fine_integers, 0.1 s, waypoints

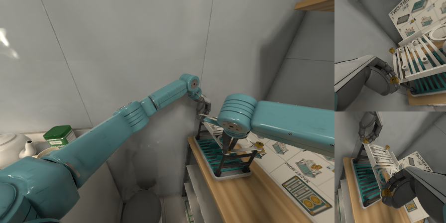R 559 28 187, 1 -1 -100, 97 -25 1, 21, tips 13 26 124, 24 62 125, 7 62 125. L 730 184 187, 0 0 -100, -91 42 0, 21, tips 18 -27 124, 24 -64 126, 5 -62 126. Base. Head 34 29. Camera 187 50 507, 73 48 -49, 55 -83 0
55933,2811,18700,24785,19153,-10,2124,1312,2582,12388,2421,6178,12517,654,6233,12494,72969,18360,18692,-16858,26461,6,2072,1755,-2749,12420,2427,-6410,12567,531,-6232,12557,0,0,0,5882,5112

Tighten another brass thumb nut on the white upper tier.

55942,2808,18745,22482,21805,-67,3187,1411,2033,12388,2423,6932,12519,654,6982,12495,72947,18397,18718,-19879,24272,44,3097,1705,-2202,12420,2427,-7068,12570,581,-7031,12556,-1,-13,-3,5830,5136
